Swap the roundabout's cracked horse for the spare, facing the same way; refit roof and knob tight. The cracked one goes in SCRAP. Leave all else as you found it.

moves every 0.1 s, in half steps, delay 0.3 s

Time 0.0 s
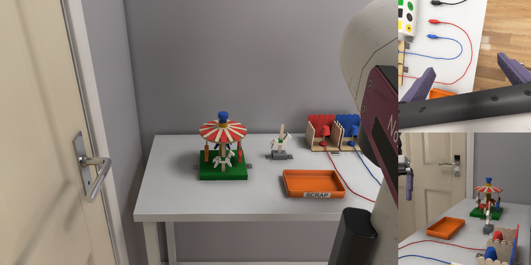C529 R625606412539589521534507406110e671553340

hold
R489498505500500502500
R469496512501500506495
R442492523503498510500
R418488534504498514492
R402484540504498516500
R395484545504498518496
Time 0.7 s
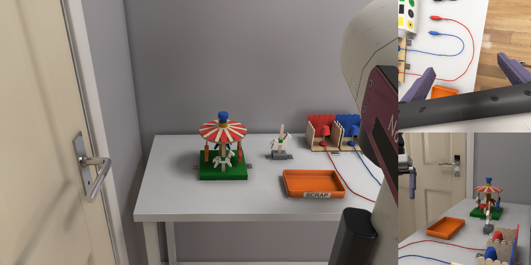C529 R621606413537590522534508406106e670552343

R392484543506498517500
R392484543506498517496
R392482543506496519500e455502578
R393482545504496520497e453506576
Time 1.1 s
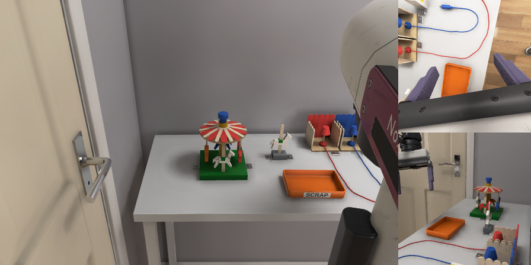C529 R601603421527593525534515407098e665551358

R393484545504496520500e448506573
R393484545506498517496
R392484543506498517500
R392482543506498519497
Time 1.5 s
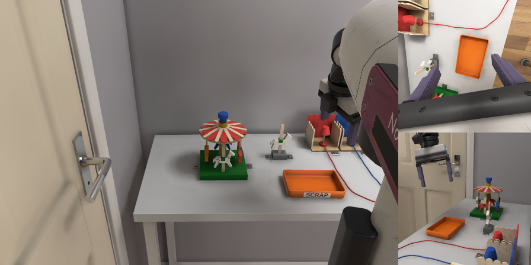C529 R580599430514595528534522409091e655550374

R392482543506498519500
R393482545506498519496
R393482545506496517500
R395482545506496517497
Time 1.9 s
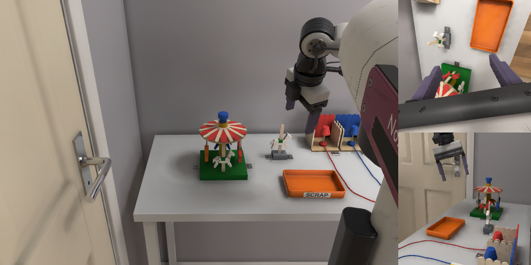C529 R558596439502595532532530410084e643549387

R396482543506496517500e435514542
R402484540506498517500
R419488534504498516500
R444490523503498512500
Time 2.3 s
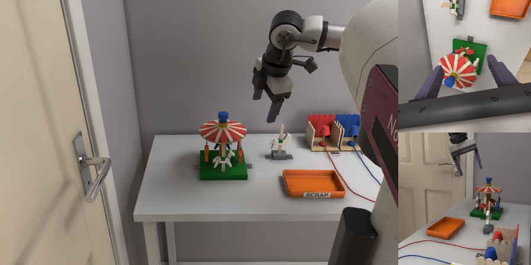C529 R536592447490593535530536412077e629550397

R469494514
hold
hold
R500500500
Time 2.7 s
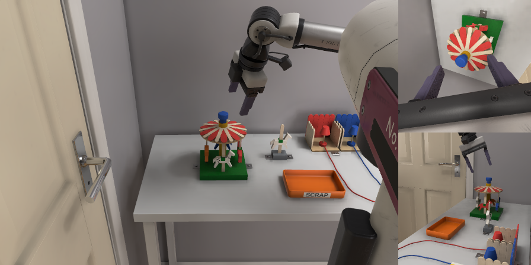C529 R522589453481591537527541413077e618552404

hold
R498500502500500500494
R497506504494500497500
R491512509485500492484
R484520514476500487500
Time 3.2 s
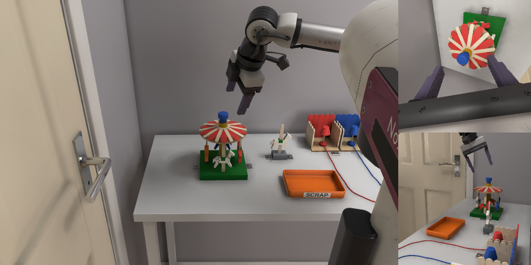C529 R521589454481591537527542413077e617552404

R478524517470500485490
R476526519468500484500
R478528519466500482490
R480536515470500484500
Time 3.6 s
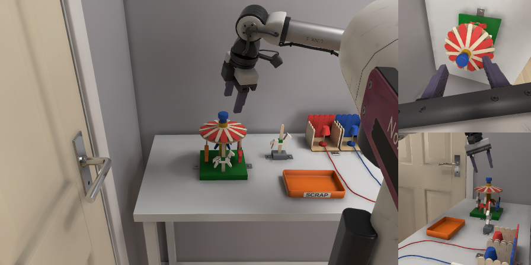C529 R518592456486595526529529409054e611553406

R483544512476500489497
R491542507487500494500
R498536504
R500520500
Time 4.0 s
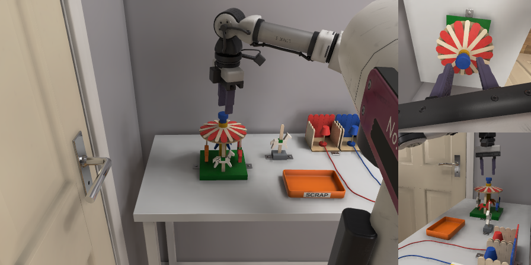C529 R514598459497600504532505405038e594556411

hold
R500500500
hold
R500500500500500500494
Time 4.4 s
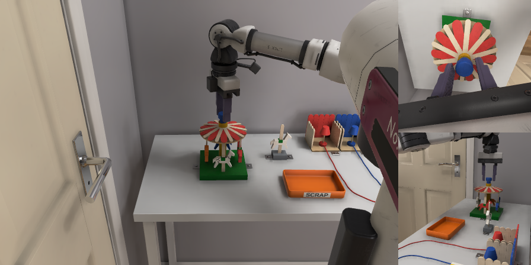C529 R513604460499600500532501405038e590560412

R500500500500526500500
R500502500500564500480
R500502502500568500500
R502502500500540500500
R502502500500486500500
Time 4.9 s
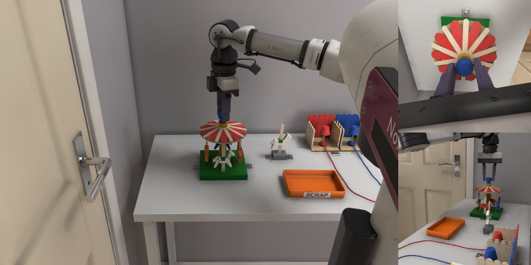C529 R513604460499600501521501402029e590560412

R502502500500434500500
R500500500500400500500
R500500500500386500500
R500500500500384500500
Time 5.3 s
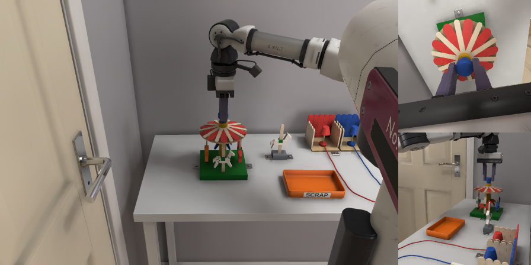C529 R513604460499600501506501400028e590559412

R502500500500386500500
R502500500500388500500
R500500500500388500500
R500500500502388500500
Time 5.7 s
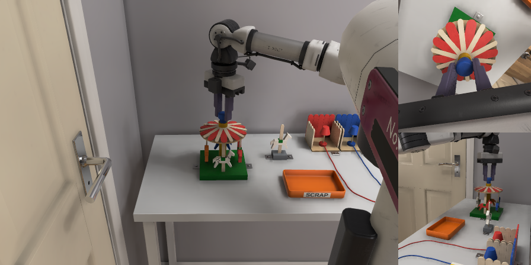C529 R513604460499600500574501433028e590561412

R500500500502388500500
R502500500500388500500
R502500500500388500500
R500498500500388500500
